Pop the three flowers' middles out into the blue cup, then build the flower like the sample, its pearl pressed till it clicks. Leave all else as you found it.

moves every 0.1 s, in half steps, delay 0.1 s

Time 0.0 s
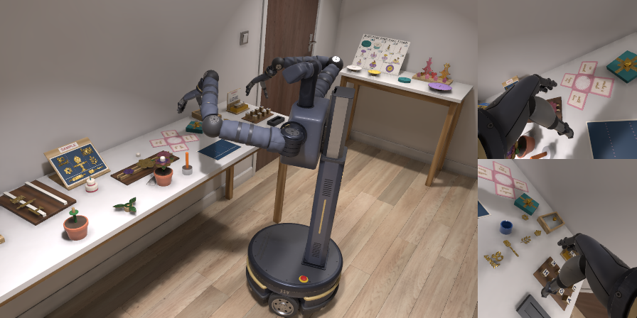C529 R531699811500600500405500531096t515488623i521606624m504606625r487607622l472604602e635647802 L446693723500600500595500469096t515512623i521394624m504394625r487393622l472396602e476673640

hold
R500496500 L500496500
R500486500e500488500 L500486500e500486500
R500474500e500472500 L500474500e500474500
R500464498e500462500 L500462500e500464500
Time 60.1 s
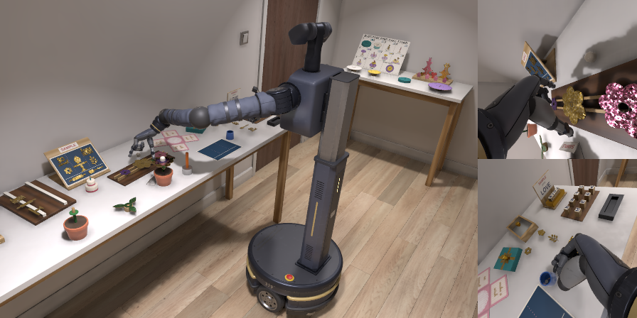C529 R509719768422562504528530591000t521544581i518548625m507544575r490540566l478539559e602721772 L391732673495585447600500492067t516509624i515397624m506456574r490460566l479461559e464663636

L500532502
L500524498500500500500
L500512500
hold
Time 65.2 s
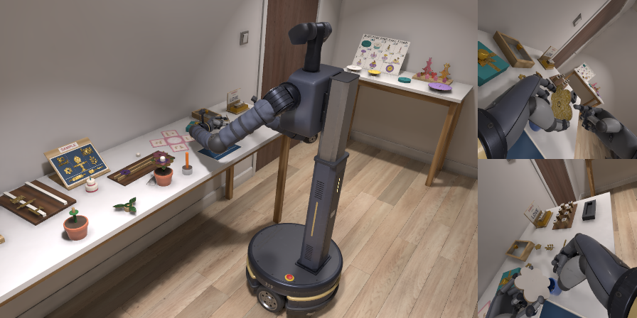C529 R510719764423548542554515582000t521544581i518548625m507544575r490540566l478539559e601728744 L491721761596510524525499403046t514494624i515411625m506455563r490457556l478458551e482701655

hold
hold
hold
R496506498 L512502502
R492514498500502500500 L526506504
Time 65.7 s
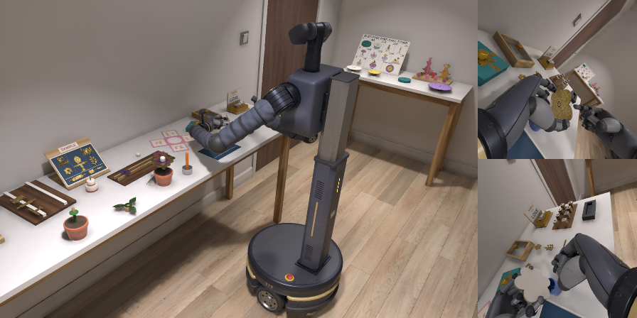C529 R510719764423549542554515582000t521544581i518548625m507544575r490540566l478539559e601728744 L491721761596510524525499403046t514494624i515411625m506455563r490457556l478458551e482701655

R486522496 L536514504
R480528494502502500500 L534520504
R476530494 L518528502
R478530494500502498500e482496508 L500532500
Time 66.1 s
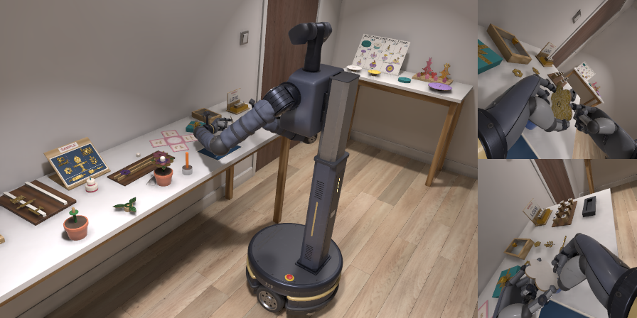C529 R507724763424548543556515582000t521544581i518548625m507544575r490540566l478539559e599728742 L498724762596510524525499403046t514494624i515411625m506455563r490457556l478458551e484704655

R482524494e480496518 L492532498
R488516498e484498516 L492526498
R492510498500500500500e490498508 L496514498
R494504498
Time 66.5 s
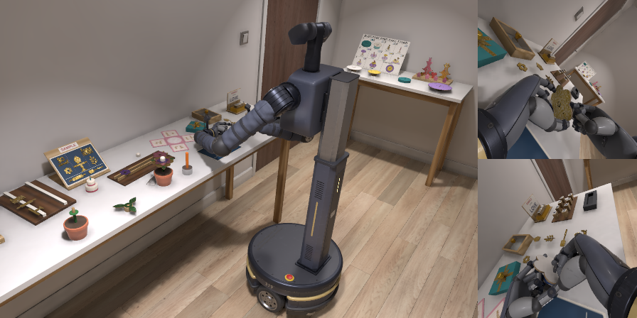C529 R502729762425549544557514581000t521544581i518548625m507544575r490540566l478539559e595727744 L497731762596510524525499403046t514494624i515411625m506455563r490457556l478458551e486706657

R494500498e492496506
R494502498e490496512
R494504500
R496502500
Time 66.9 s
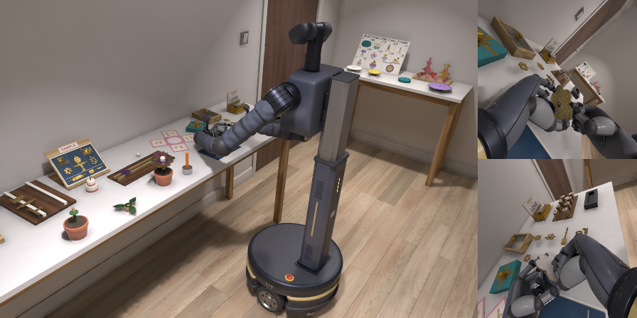C529 R501730762425548544557514581000t521544581i518548625m507544575r490540566l478539559e594726746 L497731762596511524525499403046t514494624i515411625m506455563r490457556l478458551e486706657

hold
R498500498
Lt502478499i502523499
hold
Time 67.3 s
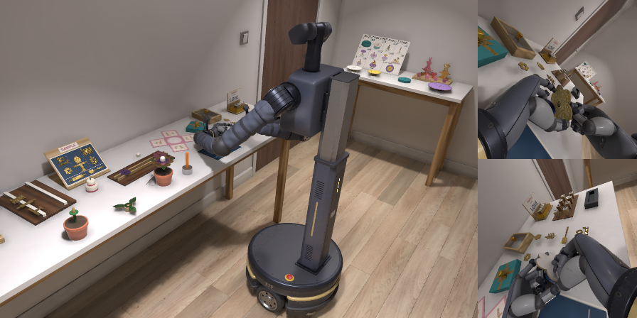C529 R500731762425549544557514581000t521544581i517548625m507544575r490540566l478539559e593726746 L497731762596511524525499403046t514494624i514411625m506455563r490457556l478458551e486706657

Ri499499500
R502500502502500498500
R504500504
R514496504500502498500e514504490
